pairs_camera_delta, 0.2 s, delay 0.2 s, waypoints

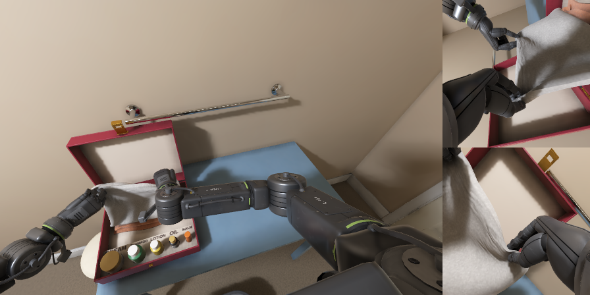R -197 128 620, -12 38 92, -43 -86 29, 3, tips 8 26 105, 20 39 105, 6 43 107, -9 36 47, -18 35 43. L -390 147 563, -28 -37 89, -90 43 -11, 0, tips 14 -32 104, 20 -46 106, 6 -45 105, -8 -36 47, -18 -35 43. Base. Camera 720, 0 -70 -72

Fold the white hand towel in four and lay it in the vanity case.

R: position x=+21 y=+60 z=-9 rotation rx=-6.5 ry=+1.5 rz=-1.5 grip=-3 thumb thumb_x=+8 thumb_y=+28 thumb_z=-11 index index_x=-5 index_y=-12 index_z=-6 middle middle_x=-2 middle_y=-15 middle_z=-9 ring ring_x=+0 ring_y=-1 ring_z=+0 little little_x=+0 little_y=-1 little_z=+0 | L: position x=+19 y=+58 z=-8 rotation rx=-11.5 ry=+3.3 rz=-3.9 grip=-1 thumb thumb_x=+0 thumb_y=-16 thumb_z=-6 index index_x=-2 index_y=+10 index_z=-4 middle middle_x=-1 middle_y=+8 middle_z=-4 ring ring_x=+0 ring_y=+1 ring_z=+0 little little_x=+0 little_y=+0 little_z=+0 | base forward=+0 left=+0 turn_left=+0.0
